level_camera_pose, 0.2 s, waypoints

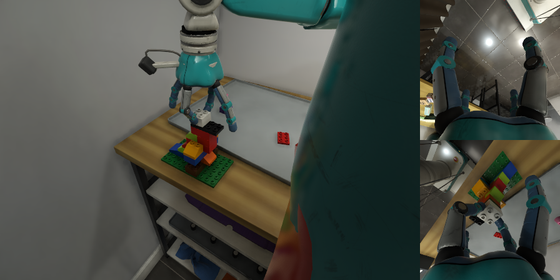R -20 229 355, -1 100 -1, 56 1 83, 25, tips 0 -20 122, 76 0 122, 0 19 122, -76 0 122. L -295 191 -511, 0 100 0, 53 0 85, 126, tips 0 73 123, 73 0 123, 0 -73 123, -73 0 123. Base. Head -58 40. Camera 376, 0 64 77, 100 0 0
R495557339499600499556501583025t500500500i500500500m500500500r500500500 L426548122500600500553500585126t500500500i500500500m500500500r500500500 B500500500 E500500

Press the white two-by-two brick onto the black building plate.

R495560339499600499556501583010t500523486m500468478
